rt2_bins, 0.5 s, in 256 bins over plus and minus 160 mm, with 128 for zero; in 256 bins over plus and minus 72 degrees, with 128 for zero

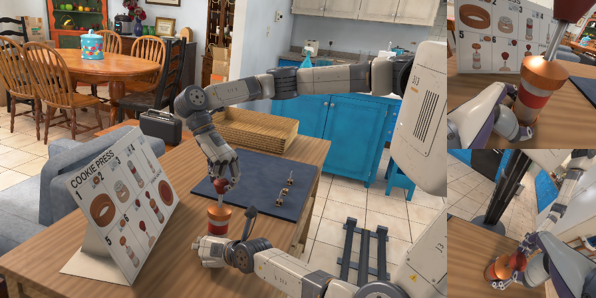R 528 -91 228, -1 -1 -100, -84 54 0, 37, tips 14 21 124, 24 74 125, 6 73 125, -10 42 56, -22 41 51. L 525 -84 19, -4 -74 -67, -100 5 0, 58, tips 15 -10 124, 24 -84 125, 6 -84 125, -11 -43 56, -22 -42 51. Base. Camera 483 718 656, 5 -92 -38, -99 -9 8

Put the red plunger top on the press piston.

0 128 128 121 128 128 128 197 128 128 128 128 128 128 128 128 128 128 128 128 128 128 128 128 128 128 128 128 128 140 129 127 127 128 129 128 128 128 128 128 128 128 128 128 128 128 128 128
